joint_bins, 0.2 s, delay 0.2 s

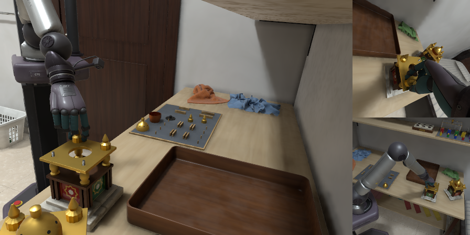R joints 14 42 18 97 -62 10 54, 641 7 169, 0 0 -100, 100 0 0, 2, tips 2 35 125, 29 58 126, 6 45 70, -10 40 63, -22 40 56. Torso joints 735. Camera 1263 -112 472, -77 52 -37, 53 84 8

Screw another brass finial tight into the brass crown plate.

128 128 128 128 128 128 128 0 130 128 127 127 129 128 128 128 128 128 128 128 128 128 128 128
